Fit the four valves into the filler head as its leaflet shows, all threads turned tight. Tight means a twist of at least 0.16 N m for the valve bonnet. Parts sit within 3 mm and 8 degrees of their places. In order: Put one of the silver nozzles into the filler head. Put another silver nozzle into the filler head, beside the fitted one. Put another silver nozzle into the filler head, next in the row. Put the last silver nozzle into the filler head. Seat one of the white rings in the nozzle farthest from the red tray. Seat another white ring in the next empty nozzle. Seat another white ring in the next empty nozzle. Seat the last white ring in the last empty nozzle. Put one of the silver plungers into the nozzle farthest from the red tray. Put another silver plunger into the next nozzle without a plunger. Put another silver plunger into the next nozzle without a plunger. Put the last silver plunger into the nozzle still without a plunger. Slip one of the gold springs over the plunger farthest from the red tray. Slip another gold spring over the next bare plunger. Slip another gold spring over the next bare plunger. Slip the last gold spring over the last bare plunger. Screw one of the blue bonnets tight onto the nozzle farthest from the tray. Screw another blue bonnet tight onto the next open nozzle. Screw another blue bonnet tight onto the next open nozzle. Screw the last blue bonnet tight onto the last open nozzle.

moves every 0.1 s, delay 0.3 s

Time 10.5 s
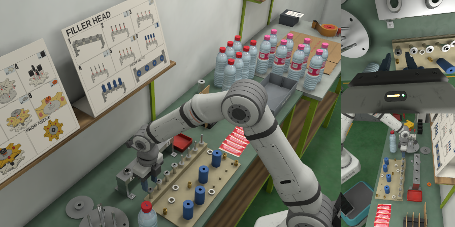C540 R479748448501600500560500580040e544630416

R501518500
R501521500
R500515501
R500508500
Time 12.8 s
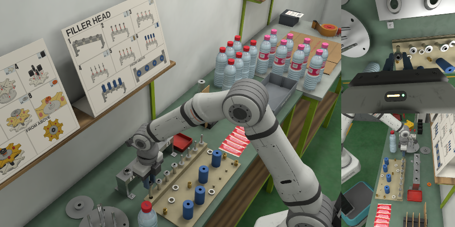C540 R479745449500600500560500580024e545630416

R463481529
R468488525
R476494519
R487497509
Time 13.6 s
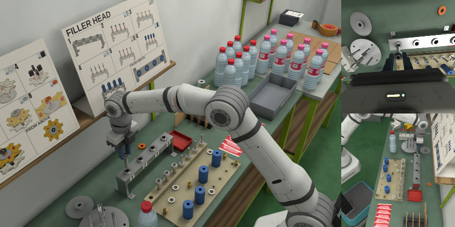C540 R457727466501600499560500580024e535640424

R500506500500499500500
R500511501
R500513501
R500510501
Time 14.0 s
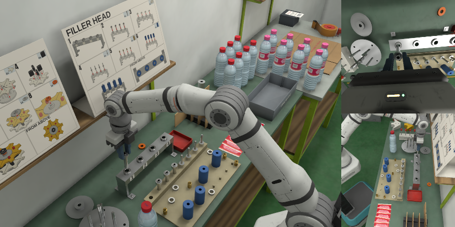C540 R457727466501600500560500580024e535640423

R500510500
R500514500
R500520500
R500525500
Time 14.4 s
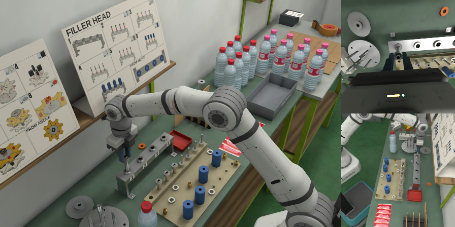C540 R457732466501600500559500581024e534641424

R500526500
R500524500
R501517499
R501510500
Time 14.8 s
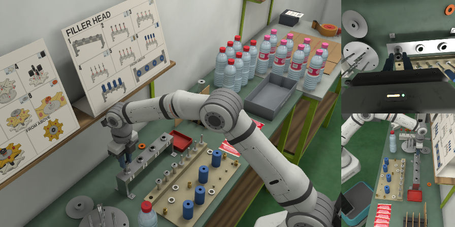C540 R457741466501600500559500581024e532643425

R500503500
R500501500
hold
hold
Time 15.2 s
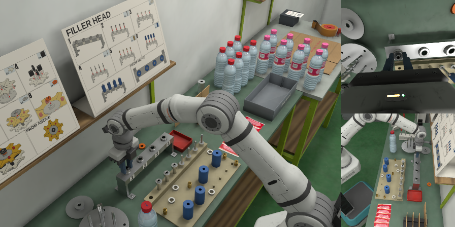C540 R457747466501600500559500581024e530646426

R500501500500500500516
hold
hold
hold
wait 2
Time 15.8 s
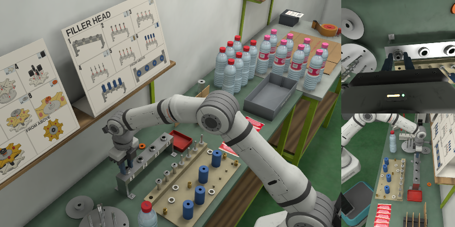C540 R457747466501600500559500581034e530646426

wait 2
R500490500
R502483499
R512484497
R524495494
R537505491
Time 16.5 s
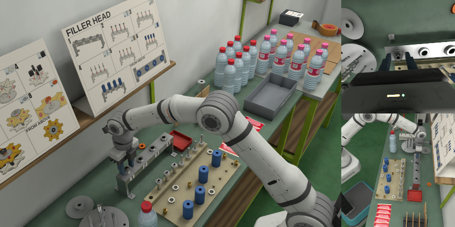C540 R457746466501600500559500581040e530646426

R544511489
R548514488
R547514489
R538512490
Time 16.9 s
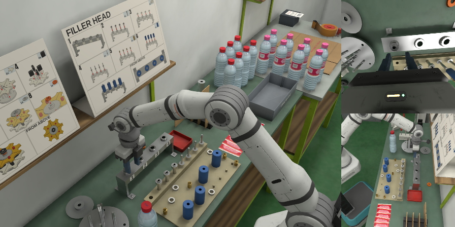C540 R465743464500600500559500581040e536639424

R528509492
R515505496
hold
hold
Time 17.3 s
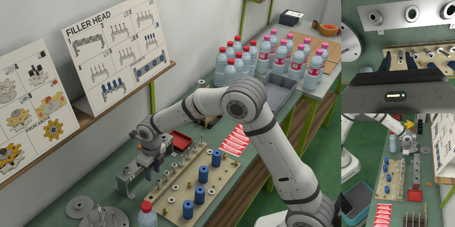C540 R483748459500600500559500581040e545631421

hold
R500508500
R500515500
R500517500
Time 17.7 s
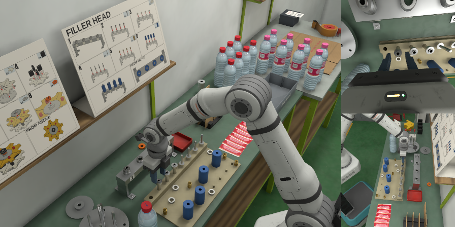C540 R487750458500600500559500581040e547630421

R500512500
R500506499
hold
R500500500
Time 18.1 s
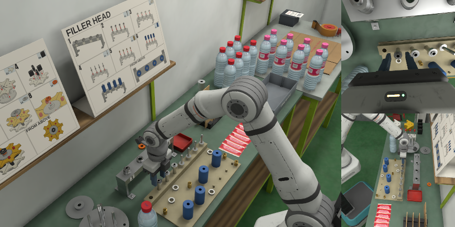C540 R487754458501600500559500581040e545632422

R501500500500501500460
hold
R500499500500500500500
hold
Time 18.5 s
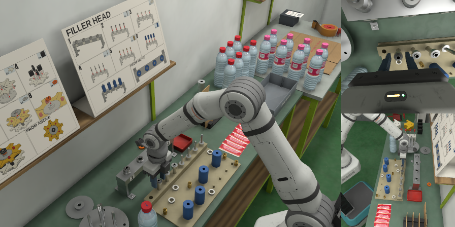C540 R487756458501600500559500581040e544633422

hold
R500500500
hold
hold
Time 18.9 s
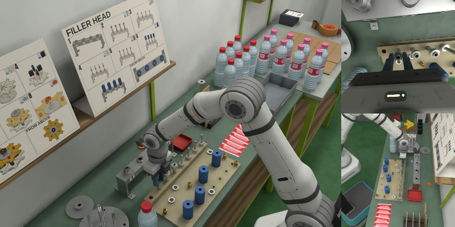C540 R487756458501600500559500580024e544633422

hold
R500494500
R500488500
R500480500
R499474501
R495464507
R489457514
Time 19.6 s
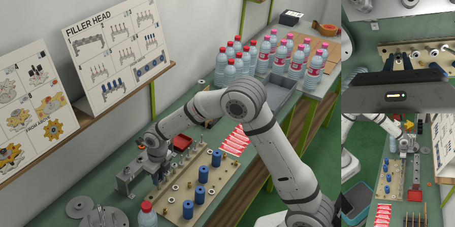C540 R487754458501600500559500580024e545632422

R480458525
R474465532
R470475538
R469481538
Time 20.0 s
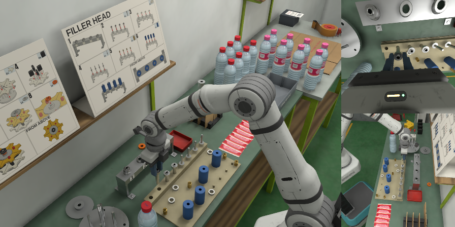C540 R485741460500600500559500580024e550628420

R474488532
R480493524
R490497513
R496498505
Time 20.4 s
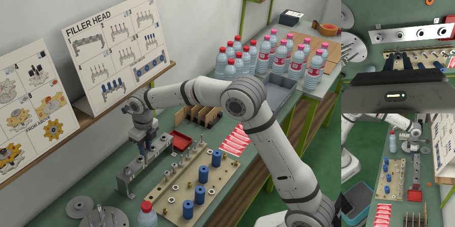C540 R474729474501600499559500580024e544634426

hold
hold
hold
R501506500
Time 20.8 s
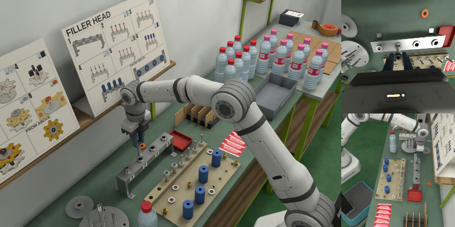C540 R468728481501600499559500580024e540639430

R501511500
R500512500
R500509500
R500511500
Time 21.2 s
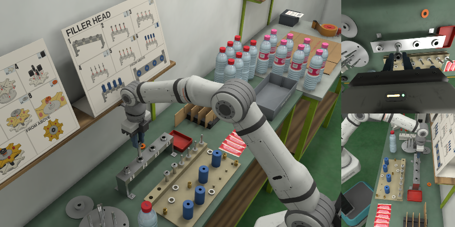C540 R468729481501600500559500580024e540639430

R501515500
R500521500
R500524500
R500525500
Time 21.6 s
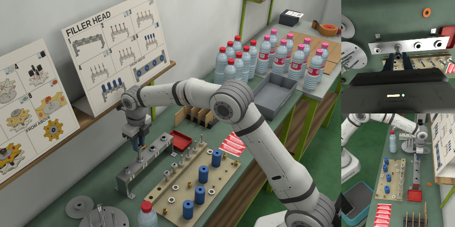C540 R468734481501600500559500580024e539640431

R500523500
R500517500
R500510500
hold
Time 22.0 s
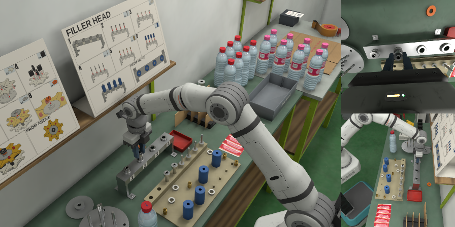C540 R468743481501600500559500580024e537643432

hold
hold
R500501500500500500516
hold
hold
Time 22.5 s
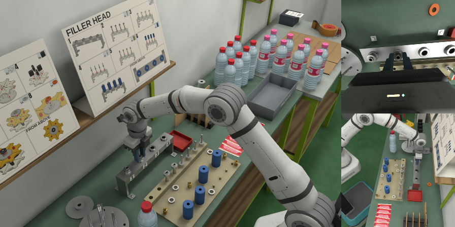C540 R468747481501600500559500580024e536645433

hold
hold
hold
hold
hold
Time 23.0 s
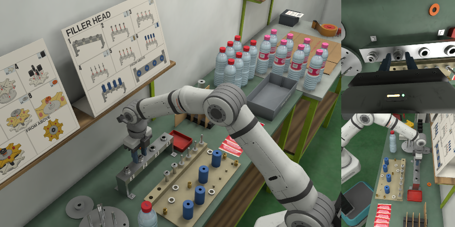C540 R468747481501600500559500580040e535645433

R500491500
R502483499
R510484495
R520493490
R531504485
R538510481
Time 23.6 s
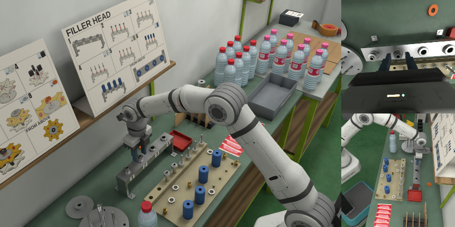C540 R469744481501600500559500580040e536643433

R542514479
R541514480
R534512484
R525509488
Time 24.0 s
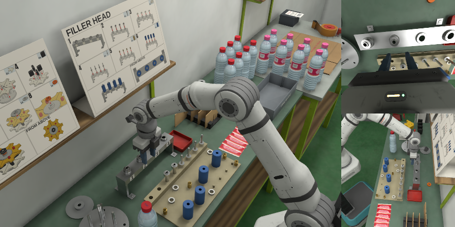C540 R479744475500600500559500580040e543636429

R513505493
hold
hold
hold
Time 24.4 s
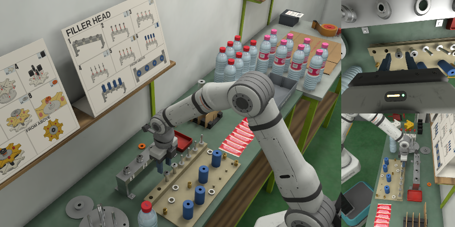C540 R493749468500600500559500580040e550630425

hold
R500508500
R500515500
R501517500
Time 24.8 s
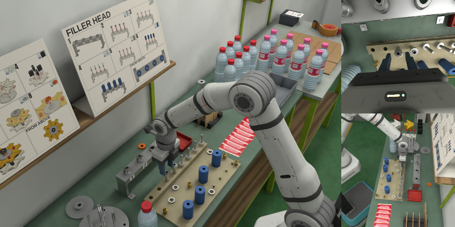C540 R494750468501600500559500580040e551630425

R500512500
R500506500
hold
hold
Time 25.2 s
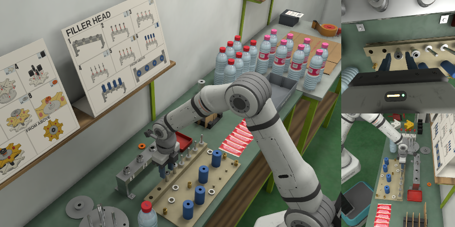C540 R495755468501600500559500580040e549632427

R501500500500500500460
hold
hold
hold
hold
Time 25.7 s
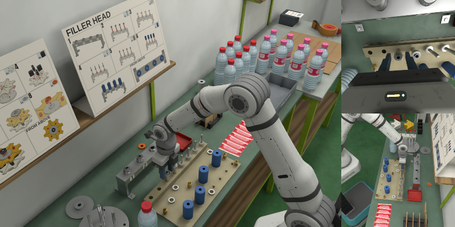C540 R495756468501600500559500580040e548632427

hold
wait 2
R500494500
R500488500
R500480500
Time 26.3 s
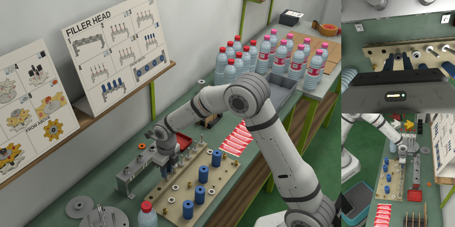C540 R495756468501600500559500580024e548632427

R499473502
R495464509
R491458518
R484459530
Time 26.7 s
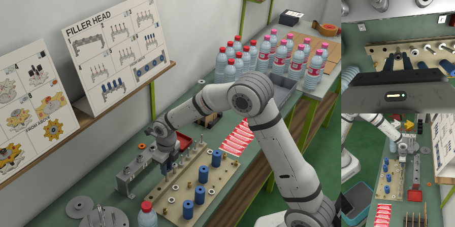C540 R495752468501600500559500580024e550631426

R479466540
R476475546
R476481546
R480487539
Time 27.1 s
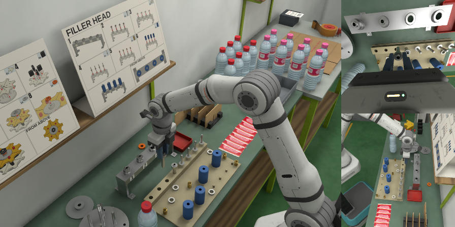C540 R490735476501600500559500580024e553629425

R485492529
R492497516
hold
hold
